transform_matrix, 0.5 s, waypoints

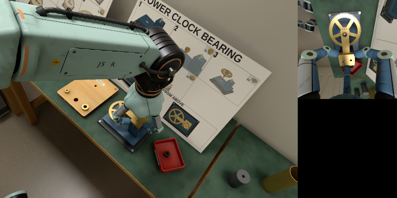R 553 43 84, 0 0 -100, 99 -16 0, 39, tips 0 -30 132, 23 13 132, -22 13 131. Base. Camera 361 -188 612, 39 44 -81, 88 -43 19
matrix: 0.160 0.987 0.003 0.553 0.987 -0.160 -0.003 0.043 -0.002 0.004 -1.000 0.084; gripper: 0.039; thumb: 0.000 -0.030 0.132; index: 0.023 0.013 0.132; middle: -0.022 0.013 0.131
base: 0.000 0.000 0.000

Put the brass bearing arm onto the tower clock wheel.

matrix: 0.151 0.988 -0.005 0.553 0.988 -0.151 -0.001 0.043 -0.001 -0.005 -1.000 0.076; gripper: 0.024; thumb: 0.000 -0.024 0.129; index: 0.015 0.008 0.128; middle: -0.016 0.007 0.128
